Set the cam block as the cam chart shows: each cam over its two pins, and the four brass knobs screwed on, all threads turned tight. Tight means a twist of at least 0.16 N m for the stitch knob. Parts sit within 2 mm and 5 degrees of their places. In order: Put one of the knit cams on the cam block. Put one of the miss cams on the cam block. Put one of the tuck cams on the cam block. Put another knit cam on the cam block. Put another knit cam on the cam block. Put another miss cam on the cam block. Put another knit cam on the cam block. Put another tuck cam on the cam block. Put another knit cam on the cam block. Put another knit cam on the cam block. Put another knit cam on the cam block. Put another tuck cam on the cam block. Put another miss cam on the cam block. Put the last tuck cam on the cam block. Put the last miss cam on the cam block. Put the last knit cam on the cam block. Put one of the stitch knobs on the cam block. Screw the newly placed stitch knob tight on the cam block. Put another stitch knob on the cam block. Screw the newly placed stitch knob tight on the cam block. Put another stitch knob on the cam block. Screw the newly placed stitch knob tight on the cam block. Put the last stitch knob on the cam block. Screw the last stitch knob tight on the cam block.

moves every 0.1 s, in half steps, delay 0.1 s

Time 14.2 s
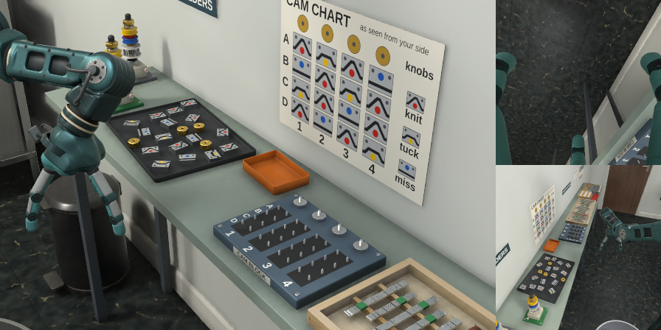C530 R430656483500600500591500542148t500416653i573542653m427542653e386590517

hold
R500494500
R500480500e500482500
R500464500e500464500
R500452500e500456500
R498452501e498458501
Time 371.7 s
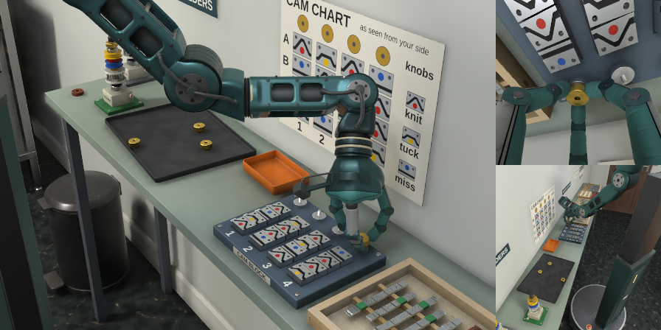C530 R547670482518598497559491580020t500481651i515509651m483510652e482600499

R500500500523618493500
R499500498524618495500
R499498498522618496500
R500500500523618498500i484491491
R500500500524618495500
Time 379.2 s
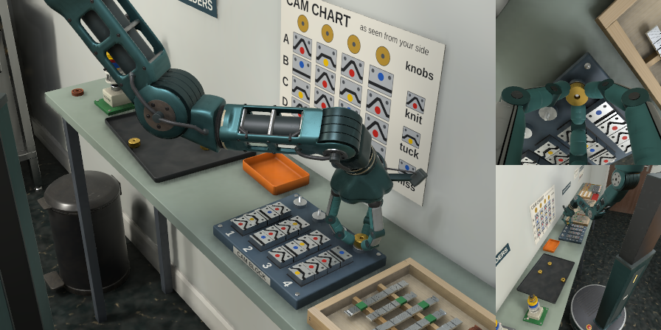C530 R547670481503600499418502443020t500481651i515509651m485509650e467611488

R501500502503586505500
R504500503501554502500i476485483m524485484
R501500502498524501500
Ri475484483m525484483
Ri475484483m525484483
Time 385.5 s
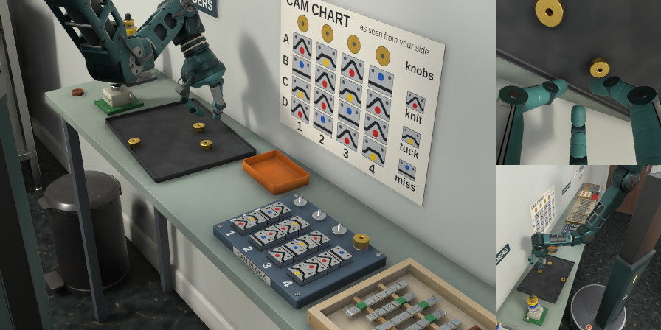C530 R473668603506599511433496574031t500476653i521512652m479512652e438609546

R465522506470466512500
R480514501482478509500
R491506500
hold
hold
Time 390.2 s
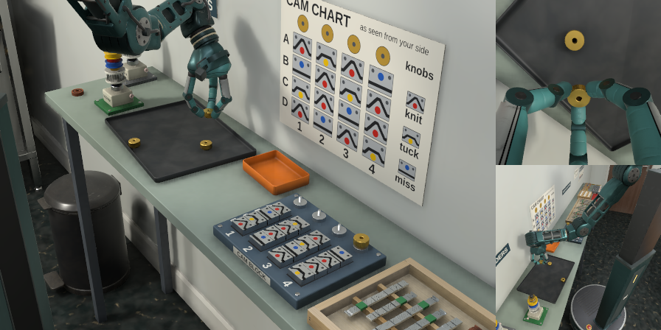C530 R480662592493600495421498561020t500483652i516509651m484509651e443600546

R550484434498490510500
R556488427498490510500
R560490418499490507500
R562492413499490507500
R562494408501488506500
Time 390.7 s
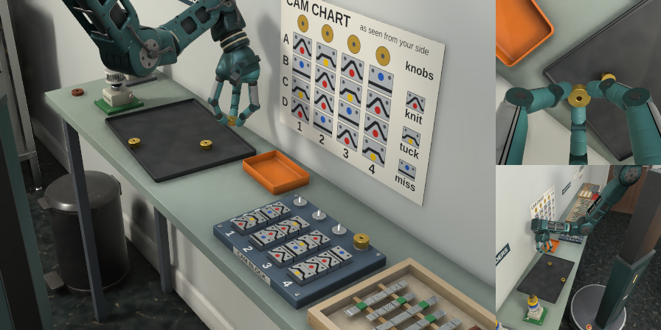C530 R495659571485599493416491553020t500483652i516509651m484509651e448606533

R565494405503488505500
R565496400502488504500
R566498397502486504500
R564498398503484501500
R564498396504484498500
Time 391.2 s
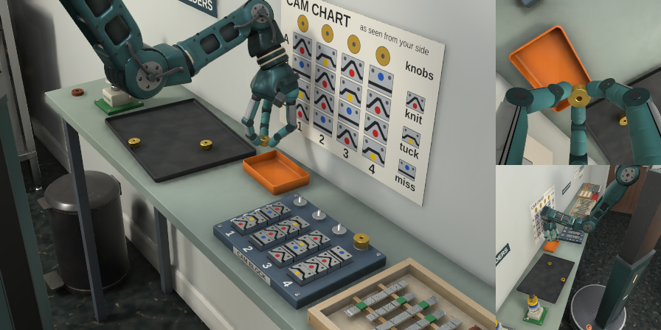C530 R513658543483598494410487541020t500483652i516509651m484509651e452609520

R562500397503486496500
R558502399503486496500
R555504403504486494500
R553506406503486492500
R550508410502488490500
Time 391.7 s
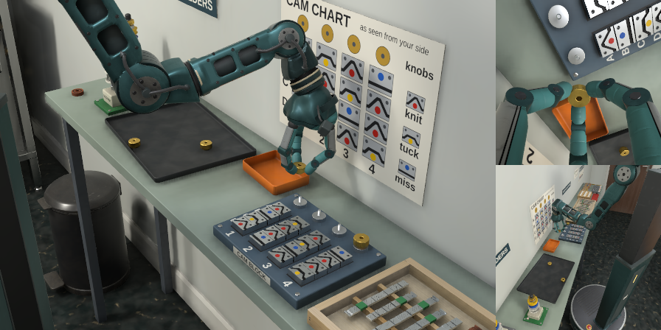C530 R527659519487599496405489530020t500483652i516509651m484509651e455610509

R544508417504490489500
R539508424504492489500
R533512431502492490500
R529514440502494490500
R522516449503494492500
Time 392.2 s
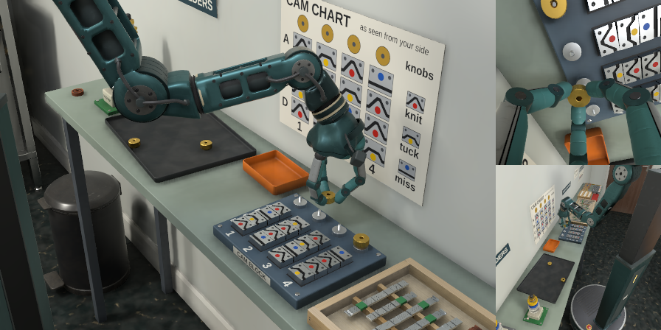C530 R537662500496600498403497523020t500483652i516509651m484509651e456610502

R517518461504496494500
R511516472504498494500
R507510483
R501506493
hold
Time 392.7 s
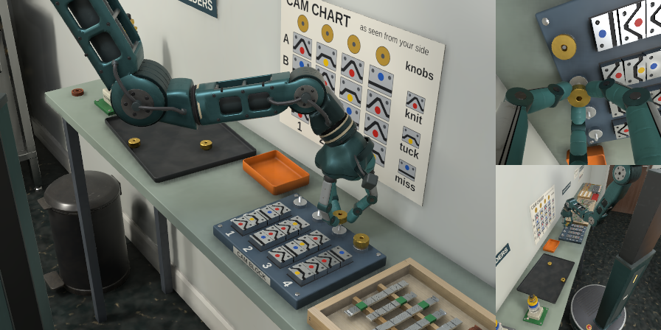C530 R540666493500600500402500520020t500483652i516509651m484509651e457609499

hold
hold
R501504502500498500500
R501510502
R501512502
R501512502
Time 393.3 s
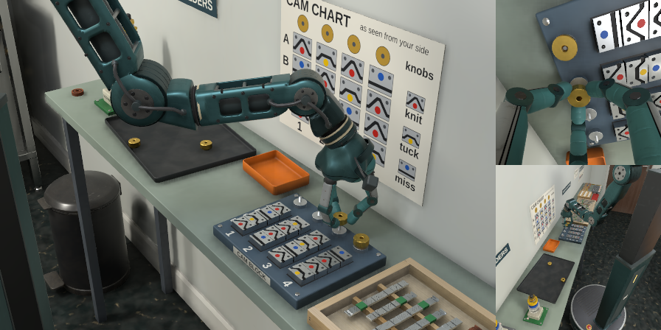C530 R540667493500600500402500520020t500483652i516509651m484509651e457609499

R500508500
R500506500
hold
hold
R501500502
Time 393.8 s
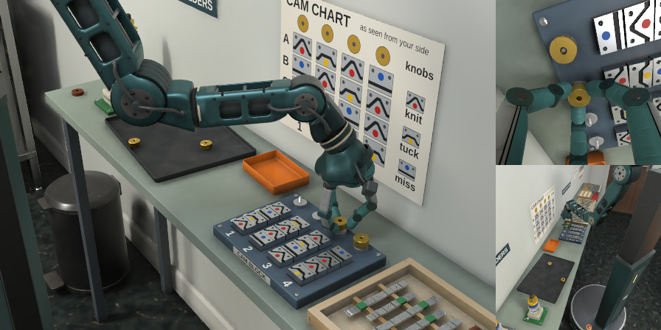C530 R540669493500600500402500520020t500483652i516509651m484509651e457609499

hold
R501500502500504500500
R500498500500524500500
R498498501499548498500t500513493i483491490m517490490
R498498501501576497500
R498498501502596495500
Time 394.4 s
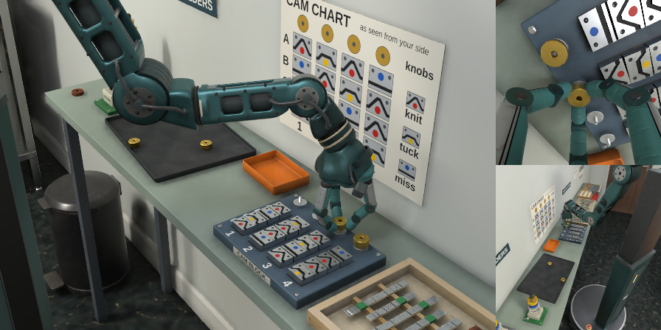C530 R540669493501600500414501550020t500482652i516509651m484509651e458609501

R498498501503608492500
R499498503503610492500
R499498503505612491500
R499498503507614492500
R501498502509614491500
